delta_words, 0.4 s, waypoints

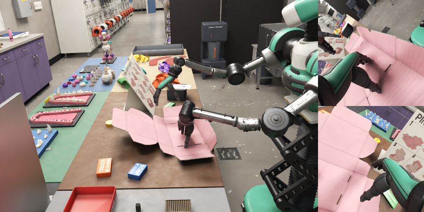R 15 570 1361, 16 96 -22, -99 16 -3, 96, tips 15 -12 123, 21 106 124, 4 106 125, -13 107 122, -28 103 103. L 96 660 1106, -13 99 2, -19 -1 -98, 94, tips 15 8 124, 21 -99 126, 4 -102 125, -13 -102 122, -28 -101 104. Base. Camera 1476, -2 40 92, 100 5 0

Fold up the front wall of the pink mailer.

R left 1 down 1 tipaway 0t500499500i499500500m500501500r500500501l500502499 L right 3 down 8 near 3 tipnear 1 cw 2 close 1t500500500i501496499m500501501r500501500l500500500 B500500500
